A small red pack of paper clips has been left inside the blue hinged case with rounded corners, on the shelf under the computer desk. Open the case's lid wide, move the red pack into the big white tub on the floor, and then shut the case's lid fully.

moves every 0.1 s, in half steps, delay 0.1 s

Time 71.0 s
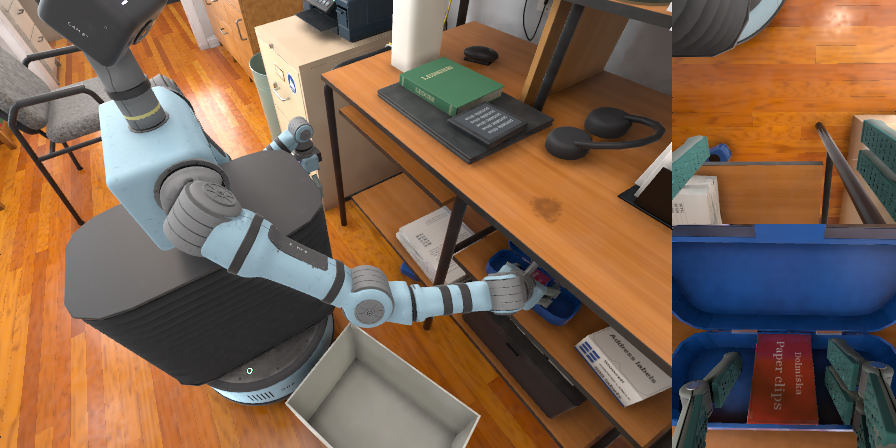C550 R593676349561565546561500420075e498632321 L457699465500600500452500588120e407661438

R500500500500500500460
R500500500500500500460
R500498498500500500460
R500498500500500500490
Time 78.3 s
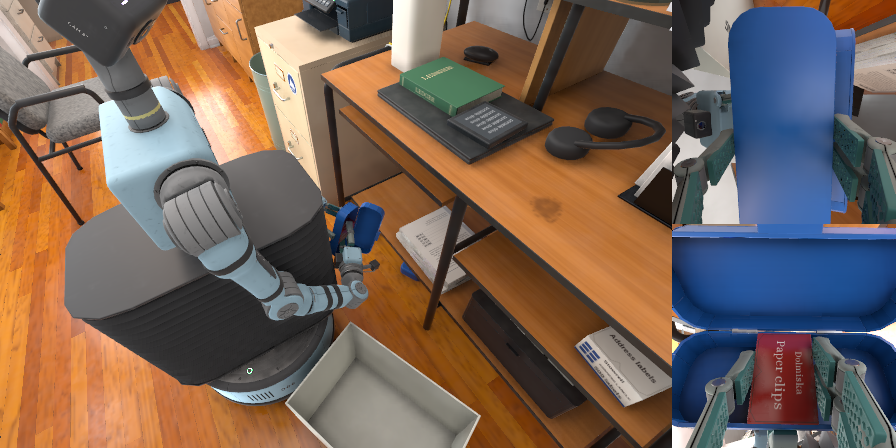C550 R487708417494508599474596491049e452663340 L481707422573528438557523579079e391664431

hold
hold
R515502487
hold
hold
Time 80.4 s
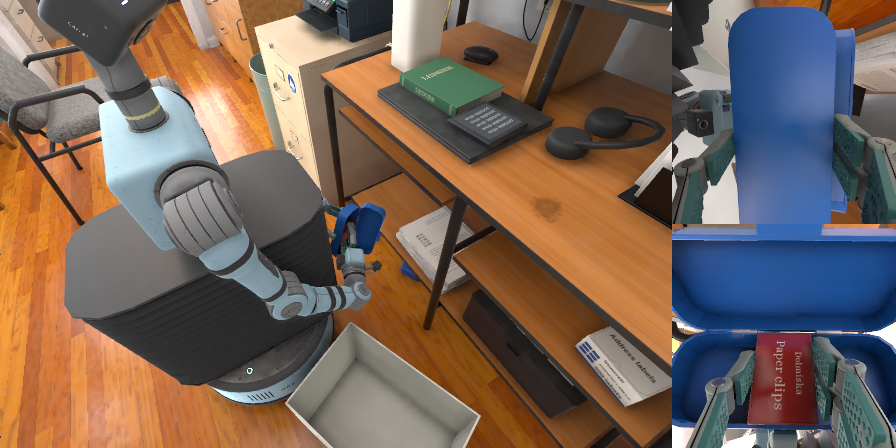C550 R488708417493508599474596491049e453662340 L481707422573528438558523578079e392664432

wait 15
R515502487
hold
hold
hold
hold
R513504487
hold
hold
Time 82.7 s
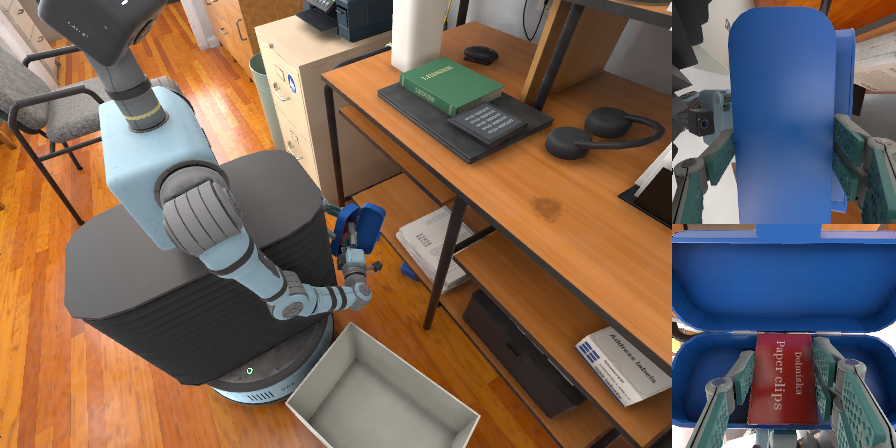C550 R488709416493508599474596491049e453662340 L481707422573528438558523578079e392664432

hold
hold
hold
hold
hold
hold
hold
R515504487
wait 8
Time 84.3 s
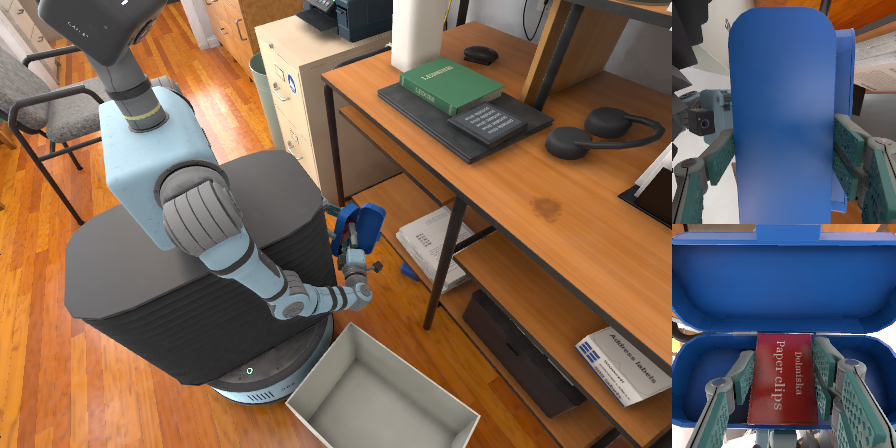C550 R489709416493507599474596491049e454662340 L481707422573528438558523578079e392664432

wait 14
R515504487
hold
hold
hold
hold
hold
hold
hold
hold
hold
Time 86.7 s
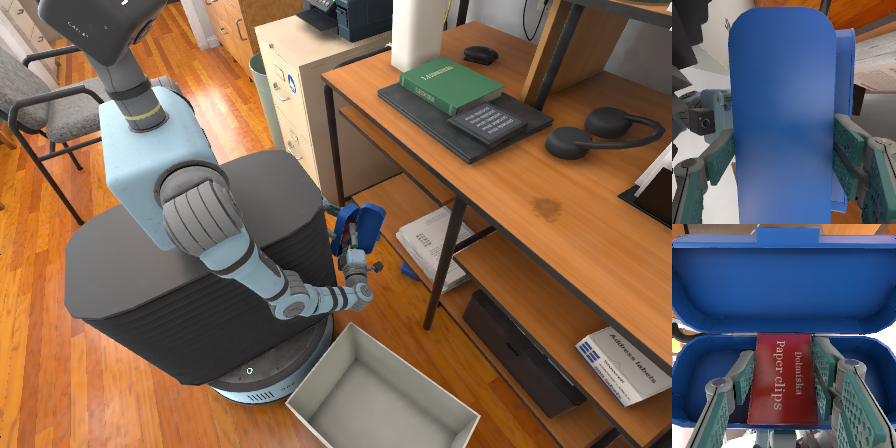C550 R489709416493507599474596491049e454662340 L481707422573528438558523578079e392664432

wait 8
R513502487
hold
hold
hold
hold
R513504487
hold
hold
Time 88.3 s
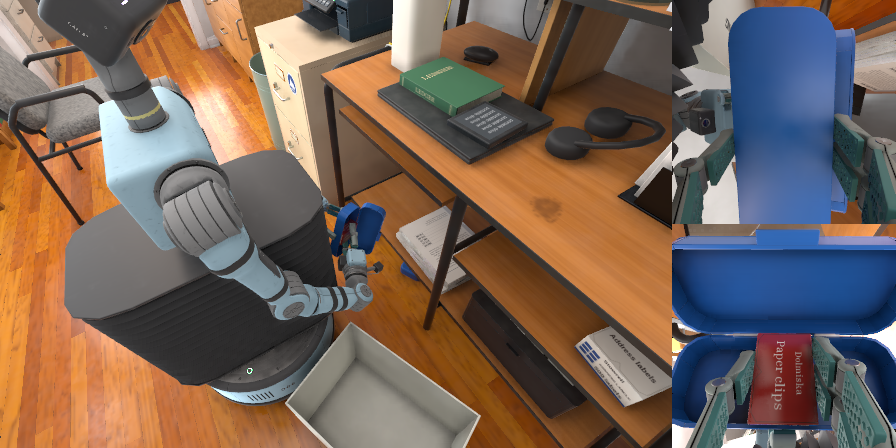C550 R489709416493508599474596491049e454662340 L481707422573528438558523578079e392664432

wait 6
R515504487
hold
hold
hold
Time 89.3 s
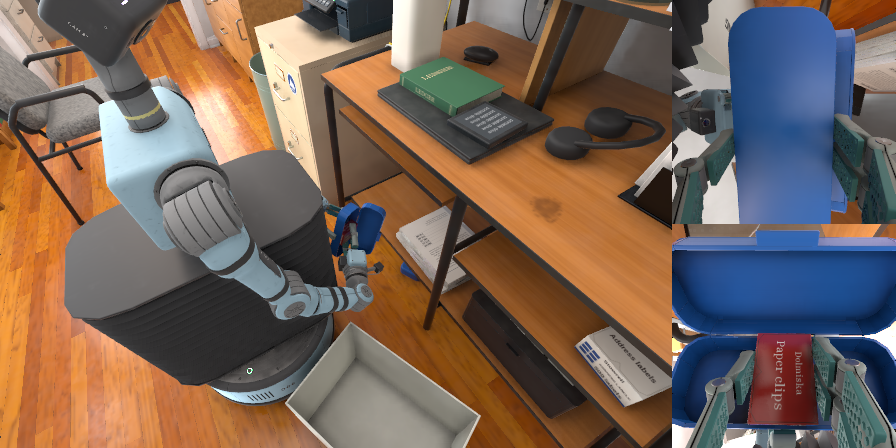C550 R489709416493507599474596491049e455662340 L481707422573528438558523578079e392664432

hold
hold
hold
hold
hold
hold
hold
hold
hold
hold
hold
R515502487
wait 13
R515504487
hold
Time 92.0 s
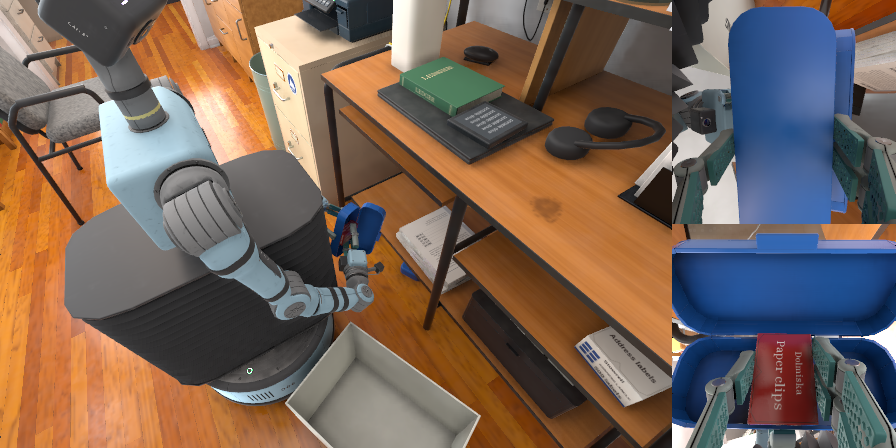C550 R489709415493508599474596491049e455662340 L481707422573528438558523578079e392664432

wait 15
R515502487
hold
hold
hold
hold
hold
hold
hold
hold
R515504487
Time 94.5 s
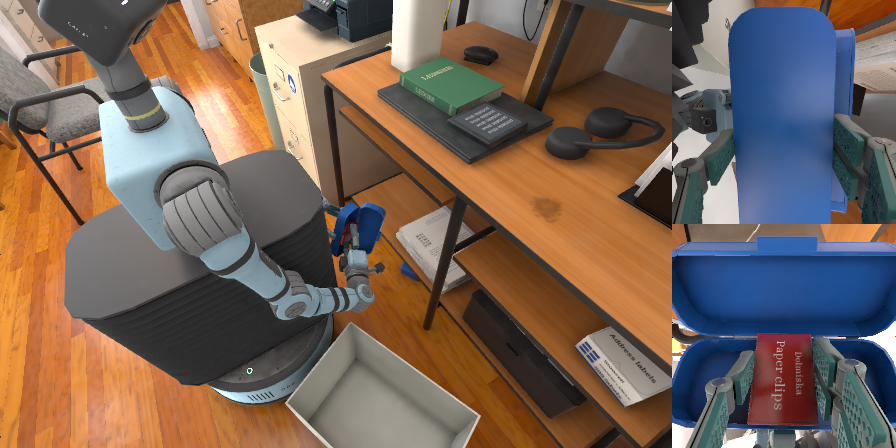C550 R490709415493508599474596491049e455662340 L481707422573528438558523578079e392664432

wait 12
R515502487
hold
hold
hold
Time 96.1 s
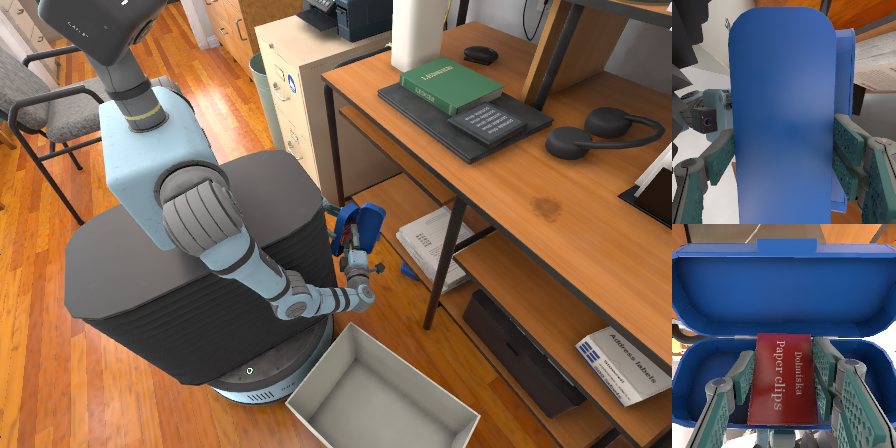C550 R490709415493508599474596491049e456662340 L481707422573528438558523578079e392664432

hold
hold
hold
hold
hold
hold
hold
R515504487
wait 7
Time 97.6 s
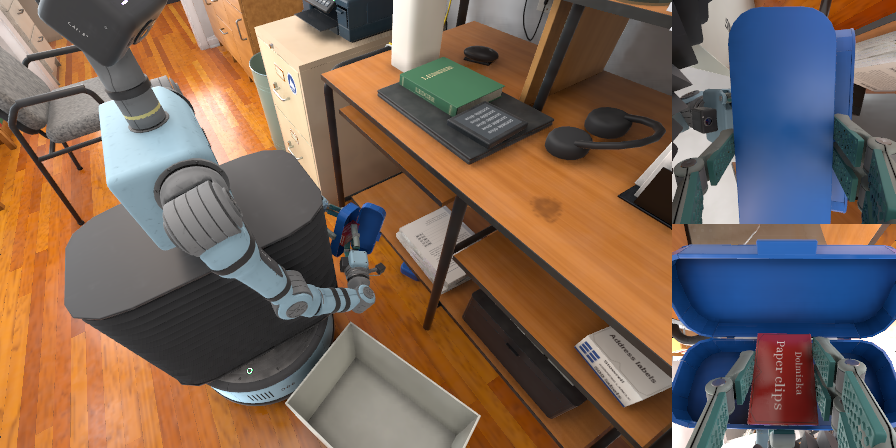C550 R490709415493508599474596491049e456662340 L481707422573528438558523578079e392664432

hold
hold
hold
hold
hold
R515502487
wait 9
R515504487
hold
hold
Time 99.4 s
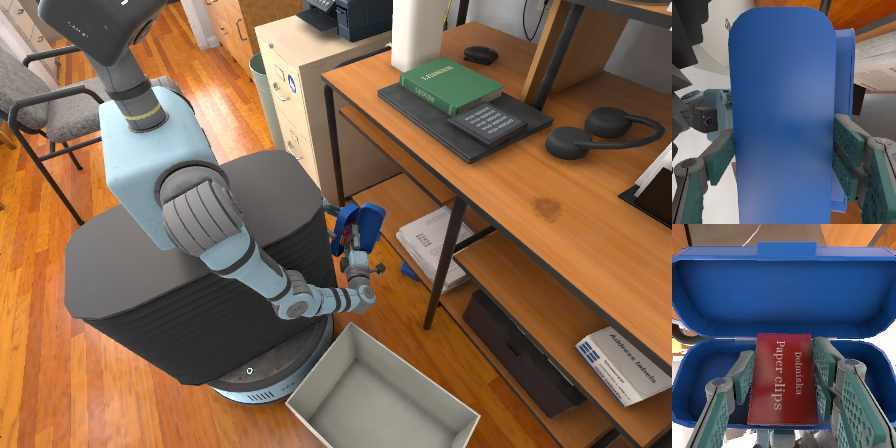C550 R491709414493508599474596491049e456662340 L481707422573528438558523578079e392664432

hold
hold
hold
hold
hold
hold
hold
hold
hold
hold
hold
hold
hold
hold
R515502487
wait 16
R515504487
hold
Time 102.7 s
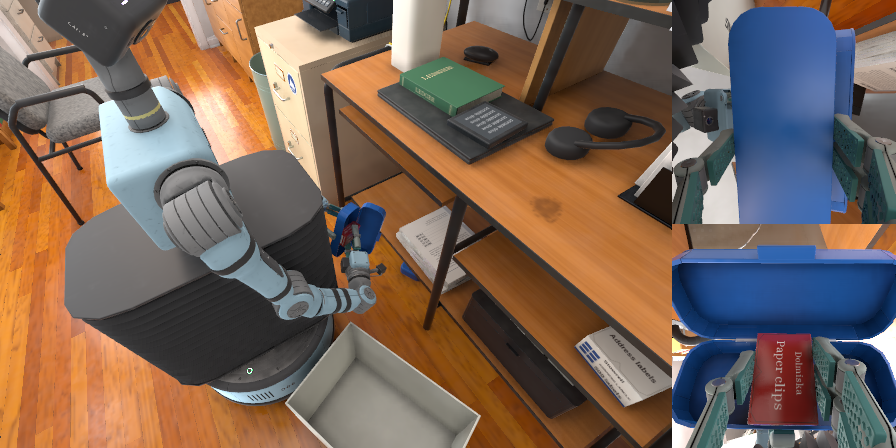C550 R491709414493508599474596491049e457662340 L481707422573528438558523578079e392664432

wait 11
R515502487
hold
hold
hold
